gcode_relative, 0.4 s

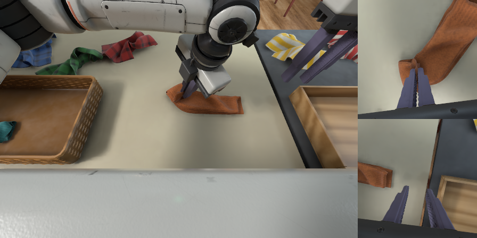R 403 -290 896, 0 7 -100, -1 -100 -7, 39. L 424 -22 812, 28 18 -94, -79 -51 -33, 5. Base. Head 0 60. Camera 137 0 1145, 50 0 -87, 0 -100 0

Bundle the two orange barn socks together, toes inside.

T2 G91 G1 X-0.6 Y-0.4 Z-0.9 A0.5 B-0.3 C0.0 S14.7
